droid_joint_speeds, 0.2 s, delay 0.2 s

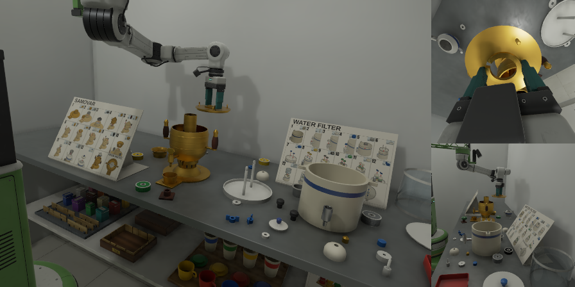R joints -22 78 87 103 -79 -96 -51, 707 -230 297, 0 0 -100, -50 -87 0, 75. Torso joints 509. Base. Camera -353 -776 469, 86 42 -28, 46 -88 9

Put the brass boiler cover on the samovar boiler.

[-0.10, 0.04, 0.04, 0.68, -0.13, -0.04, 0.06, 0.31, -0.004, 0.000, 0.000, 0.00]
